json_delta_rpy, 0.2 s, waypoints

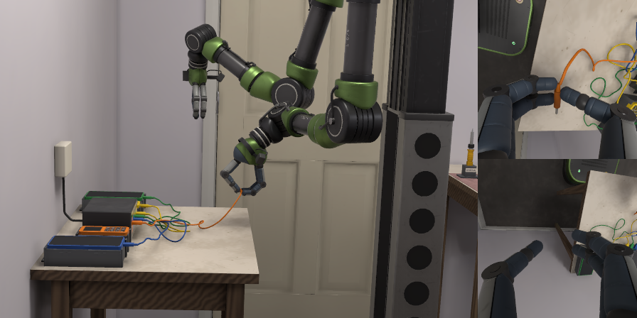R 443 -452 1082, -3 17 -99, -17 97 17, 40, tips 0 -29 145, 12 28 147, -12 28 147. L 318 -74 912, 22 5 -97, 95 22 23, 3, tips 0 11 128, 12 -8 130, -12 -9 130. Base. Camera 393 1846 1347, -4 -98 -17, -100 3 3

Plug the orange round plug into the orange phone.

{"right": {"position": {"x": 0.2, "y": -0.2, "z": -0.1}, "thumb": {"thumb_x": 0.0, "thumb_y": -0.4, "thumb_z": -0.1}, "index": {"index_x": 0.0, "index_y": 0.1, "index_z": -0.1}, "middle": {"middle_x": 0.0, "middle_y": 0.1, "middle_z": -0.1}}, "left": {"position": {"x": 39.3, "y": 41.0, "z": 9.4}, "rotation": {"roll": -1.8, "pitch": 8.8, "yaw": 12.9}, "grip": 0.00, "thumb": {"thumb_x": 0.0, "thumb_y": -4.3, "thumb_z": -2.3}, "index": {"index_x": 0.0, "index_y": 4.3, "index_z": -2.0}, "middle": {"middle_x": 0.0, "middle_y": 4.5, "middle_z": -2.0}}}
